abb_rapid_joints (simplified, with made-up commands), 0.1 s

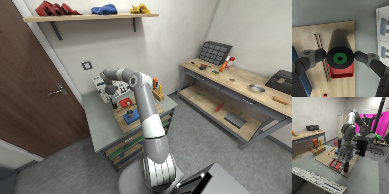R joints 27 56 43 67 -59 79 4, 761 -48 981, 5 2 -100, 98 -21 5, 56, tips 0 -41 165, 30 121 160, 0 39 166, -30 123 158. Torso joints 782. Camera 7 107 1657, 59 -44 -68, -60 -80 0
MoveAbsJ [26.7,55.9,42.7,66.8,-59.0,79.4,4.4], v10, fine, tool0;
g_MoveTo 56.0;
Set_thumb [0.0,-40.7,164.7];
Set_index [30.3,121.1,160.1];
Set_middle [0.0,38.6,166.5];
Set_ring [-30.3,123.0,158.1];
Set_torso [782.1];

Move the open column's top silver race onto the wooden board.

MoveAbsJ [26.3,54.1,42.6,65.4,-58.5,82.5,2.1], v150, fine, tool0;
g_MoveTo 56.2;
Set_thumb [0.0,-40.6,164.2];
Set_index [30.3,124.2,156.7];
Set_middle [0.0,39.1,166.7];
Set_ring [-30.3,125.0,157.1];
